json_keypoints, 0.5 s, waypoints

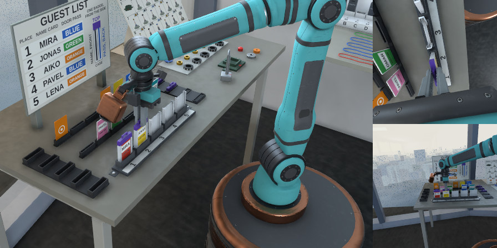R 459 349 893, 0 1 -100, -100 9 0, 9. Camera -102 1331 1666, 32 -76 -57, -91 -42 6
{"arm": {"points": [459.4, 348.5, 1013.0, 473.7, 348.1, 892.9, 444.5, 350.6, 893.0]}}

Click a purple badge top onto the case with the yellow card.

{"arm": {"points": [459.7, 349.2, 1005.8, 469.4, 348.7, 885.8, 449.5, 350.4, 885.8]}}
